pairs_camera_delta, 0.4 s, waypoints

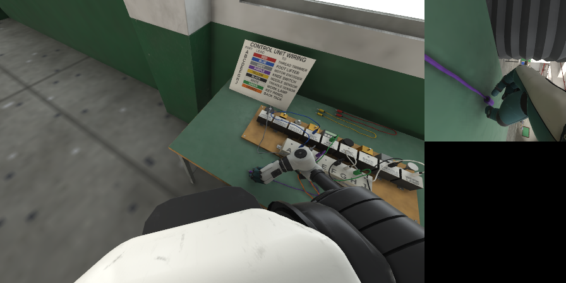R 201 152 692, -56 1 83, -60 68 -41, 11, tips 15 28 124, 15 65 125, 6 43 75, -10 40 66, -22 39 60. Base. Head -12 57. Camera 688, 0 -52 -86

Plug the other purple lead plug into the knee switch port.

position x=+0 y=+4 z=+7 rotation rx=+0.0 ry=+0.1 rz=+0.0 grip=-2 thumb thumb_x=+0 thumb_y=+2 thumb_z=+0 index index_x=+0 index_y=-2 index_z=+0 middle middle_x=+0 middle_y=+0 middle_z=+0 ring ring_x=+0 ring_y=+0 ring_z=-1 little little_x=+1 little_y=+0 little_z=+0 | base forward=+0 left=+0 turn_left=+0.0
